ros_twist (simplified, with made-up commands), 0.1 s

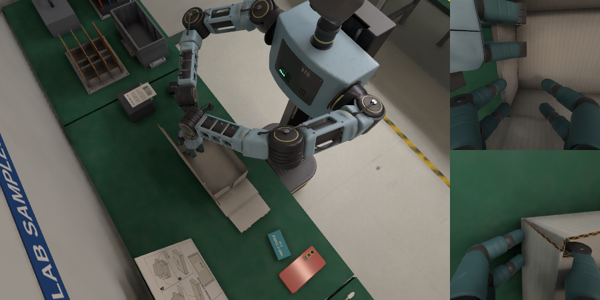R 421 -121 17, -2 35 -94, -6 93 35, 5, tips 19 -7 127, 19 14 129, -19 14 128, -19 -6 127. L 497 -80 90, 7 -13 -99, -4 99 -13, 44, tips 19 28 131, 19 -31 131, -19 -28 131, -19 28 131. Base. Camera 663 366 1102, -24 -32 -91, -83 56 2

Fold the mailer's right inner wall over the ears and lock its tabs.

right_twist: {linear: {x: 0.000, y: 0.000, z: 0.000}, angular: {x: 0.00, y: 0.00, z: 0.00}}
right_gripper: {position: 0.000}
right_thumb: {thumb_x: 0.000, thumb_y: -0.016, thumb_z: 0.007}
right_index: {index_x: 0.000, index_y: 0.024, index_z: 0.010}
right_middle: {middle_x: 0.000, middle_y: 0.024, middle_z: 0.009}
right_ring: {ring_x: 0.000, ring_y: -0.025, ring_z: 0.004}
left_twist: {linear: {x: 0.000, y: 0.000, z: 0.000}, angular: {x: 0.00, y: 0.00, z: 0.00}}
left_gripper: {position: 0.029}
left_thumb: {thumb_x: 0.000, thumb_y: 0.000, thumb_z: 0.000}
left_index: {index_x: 0.000, index_y: 0.011, index_z: 0.000}
left_middle: {middle_x: 0.000, middle_y: 0.000, middle_z: 0.000}
left_ring: {ring_x: 0.000, ring_y: 0.000, ring_z: 0.000}
cmd_vel: {linear: {x: 0.000, y: 0.000}, angular: {z: 0.00}}
